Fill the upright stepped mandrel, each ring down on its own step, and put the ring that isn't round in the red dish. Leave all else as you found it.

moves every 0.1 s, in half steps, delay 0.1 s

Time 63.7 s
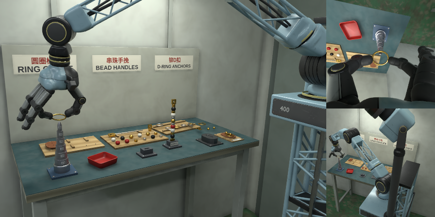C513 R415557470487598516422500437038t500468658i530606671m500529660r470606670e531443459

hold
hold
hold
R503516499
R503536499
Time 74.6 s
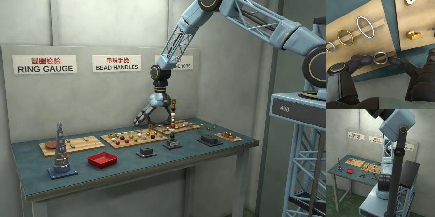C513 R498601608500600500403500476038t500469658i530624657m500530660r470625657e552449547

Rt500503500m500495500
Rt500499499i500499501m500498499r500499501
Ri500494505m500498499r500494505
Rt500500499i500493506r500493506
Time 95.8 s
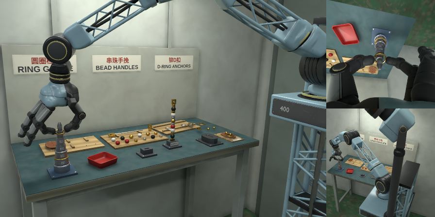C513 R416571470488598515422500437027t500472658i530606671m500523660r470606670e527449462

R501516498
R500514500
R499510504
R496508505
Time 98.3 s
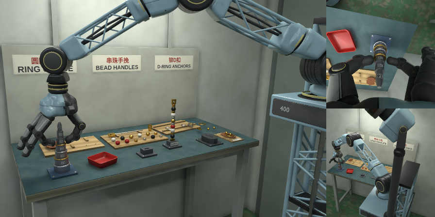C513 R416580470496600504422500437032t500471658i530615665m500526660r470615665e521459469

R500480500i500507494r500507494
R500460500r500505496
R500432500i500503498
R503412503
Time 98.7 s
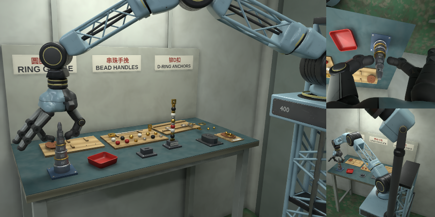C513 R415575470496600504422500437032t500471658i530623658m500526660r470624657e522457470

R516404519i500501499
R534412541500502500500
R550436564500506500500
R564462580501512498500
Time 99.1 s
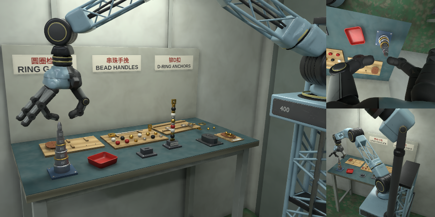C513 R420557475495600504421499438032t500471658i530624657m500526660r470625657e528445472

R571484587499516497500
R573494590499522497500
R575500589498524499500
R575504589498526499500
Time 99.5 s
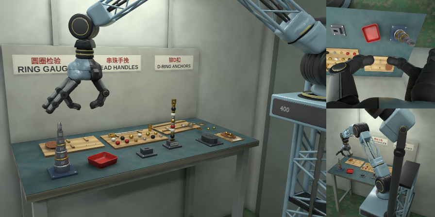C513 R434554492497600504414499448032t500471658i530625657m500526660r470625657e537432479

R574506591498528499500
R573506590499528497500
R573506590501528498500
R573506588501528498500
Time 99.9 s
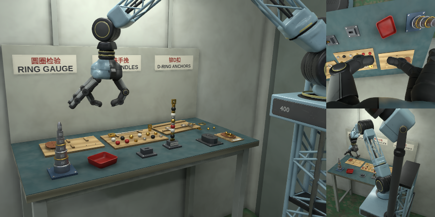C513 R449555510497600503406499465032t500471658i530625657m500526660r470625657e545424485

R574506591498528499500
R573506590498528499500
R574508591498528499500
R573508588501526498500
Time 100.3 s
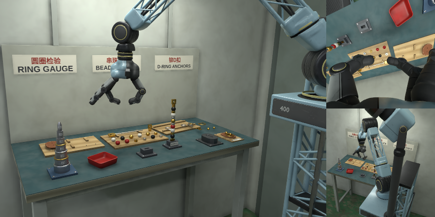C513 R464556528498600503401498485032t500471658i530625657m500526660r470625657e551419492

R573506590501526498500
R573506590500528500500
R573506590498528499500
R574506591498528499500
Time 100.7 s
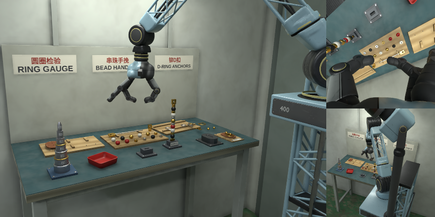C513 R479558546498600503400498504032t500471658i530625657m500526660r470625657e557416498

R573508590498528499500
R573508590500528500500
R573506590500528500500
R573506588498528499500
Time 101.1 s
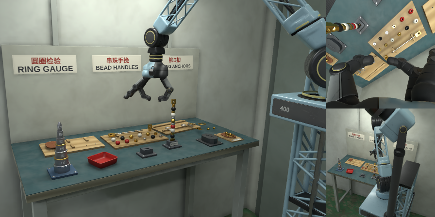C513 R493559565499600502403498523032t500471658i530625657m500526660r470625657e561414506

R574508591499526497500
R574508591501526498500
R573512588500528500500
R573518588500528500500
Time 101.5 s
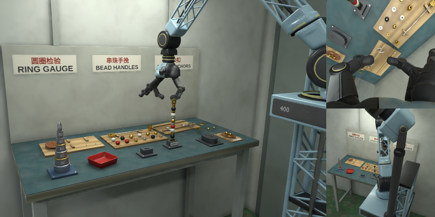C513 R508561582500600502409499541032t500471658i530625657m500526660r470625657e564415515

R570530587498528499500
R565542583498526499500
R559560574500524500500
R553576563500520500500
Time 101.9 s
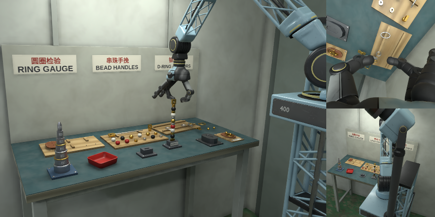C513 R522568599500600500418500558032t500471658i530625657m500526660r470625657e566418525

R538586547500516500500
R525586531500510500500
R513574516e478544534
R508562507502502501500
